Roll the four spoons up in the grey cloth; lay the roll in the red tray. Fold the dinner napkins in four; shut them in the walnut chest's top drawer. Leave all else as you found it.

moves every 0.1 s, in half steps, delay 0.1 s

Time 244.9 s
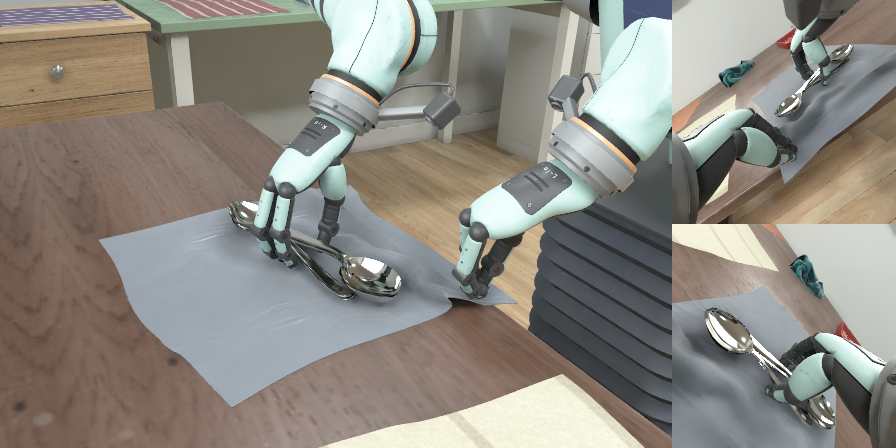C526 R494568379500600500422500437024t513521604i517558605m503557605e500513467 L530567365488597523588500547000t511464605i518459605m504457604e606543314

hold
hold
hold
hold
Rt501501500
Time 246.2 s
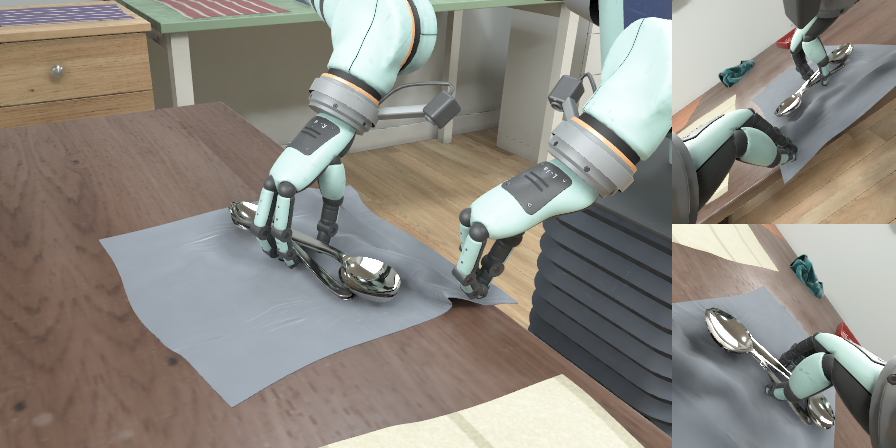C526 R493567379500600500422500437024t513521605i518558606m503557605e500513467 L530567365488597523588500547000t511464605i518459605m504457605e606543314

hold
Rt500501499
hold
hold
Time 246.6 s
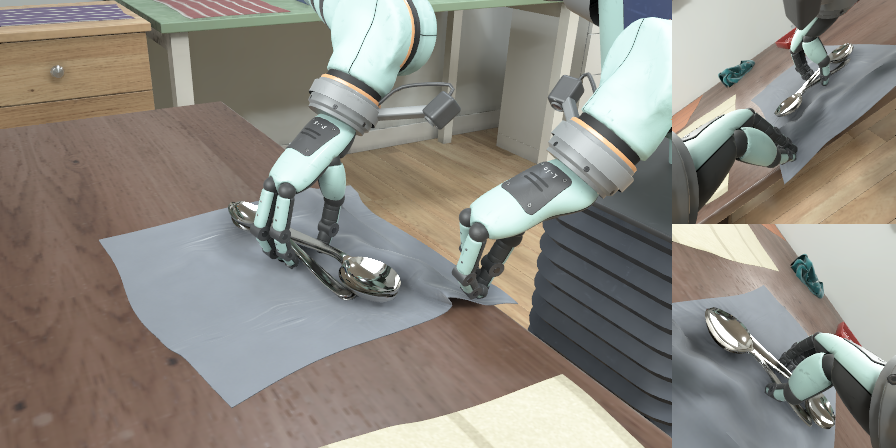C526 R493568379500600500422500437024t513521604i518558605m503557605e500513467 L530567365488597523588500547000t511464605i518459605m504458604e606543314

hold
hold
Rt501500500
Rt500499500
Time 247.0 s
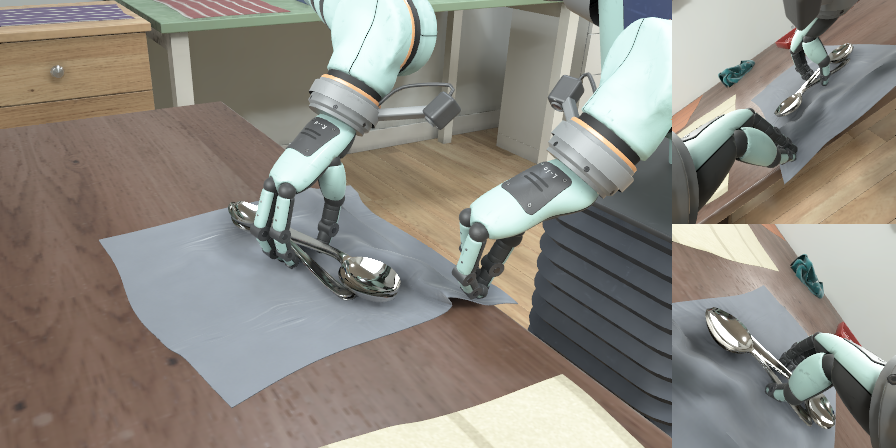C526 R493568379500600500422500437023t513522604i518558605m503557605e500513467 L530567365488597523588500547000t511464605i518459605m504458604e606543314

Ri500500501
hold
hold
hold
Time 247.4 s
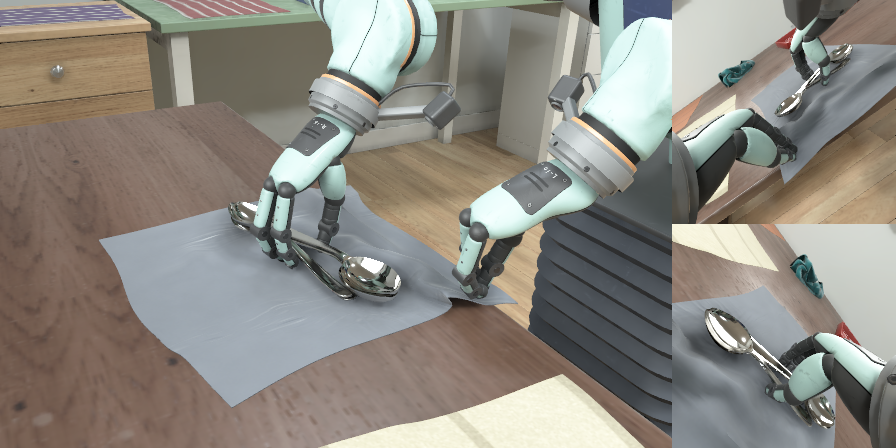C526 R493568379500600500422500437024t513521604i518557606m503557605e500513467 L530567365488597523588500547000t511464605i518459605m504458604e606543314

hold
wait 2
Ri500501500
hold
hold
